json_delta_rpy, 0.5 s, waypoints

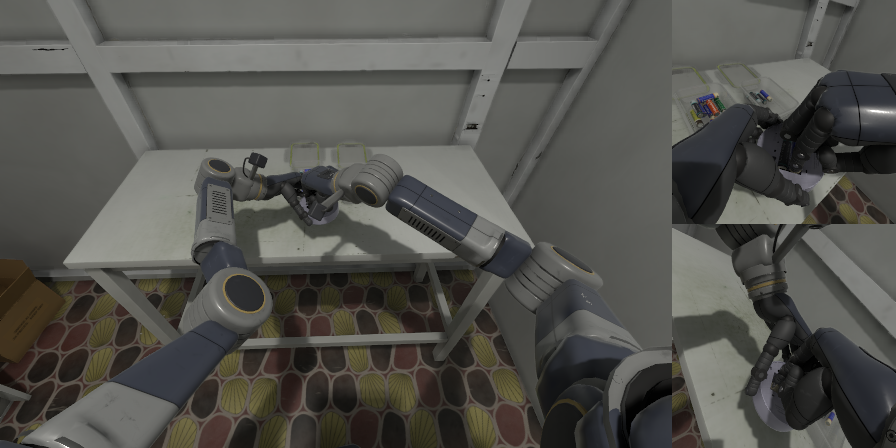R 622 -50 128, 27 13 -95, 80 52 30, 0, tips 21 44 80, 17 48 124, 6 43 74, -10 40 66, -22 38 60. L 643 -58 104, -37 -66 -66, -87 50 -2, 88, tips 15 3 126, 21 -101 124, 4 -100 125, -12 -91 121, -27 -92 108. Camera 114 -15 597, 68 -12 -72, -17 -98 0

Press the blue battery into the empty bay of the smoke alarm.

{"right": {"position": {"x": 0.3, "y": -1.7, "z": -6.8}, "rotation": {"roll": -0.3, "pitch": 0.1, "yaw": -0.3}, "thumb": {"thumb_x": 0.0, "thumb_y": 0.1, "thumb_z": -0.1}, "index": {"index_x": 0.4, "index_y": -1.6, "index_z": -0.9}, "middle": {"middle_x": -0.1, "middle_y": -0.2, "middle_z": 0.7}, "ring": {"ring_x": -0.3, "ring_y": 0.0, "ring_z": 0.6}, "little": {"little_x": 0.1, "little_y": 0.0, "little_z": -0.1}}, "left": {"position": {"x": 0.2, "y": 1.7, "z": 2.5}, "rotation": {"roll": -0.1, "pitch": 0.0, "yaw": 0.0}, "grip": 0.77, "thumb": {"thumb_x": 3.0, "thumb_y": -36.0, "thumb_z": 0.6}, "index": {"index_x": -1.0, "index_y": 28.2, "index_z": 2.0}, "middle": {"middle_x": 0.3, "middle_y": 16.6, "middle_z": 0.0}, "ring": {"ring_x": 0.0, "ring_y": 0.2, "ring_z": 0.0}, "little": {"little_x": 0.1, "little_y": -0.1, "little_z": 0.0}}}
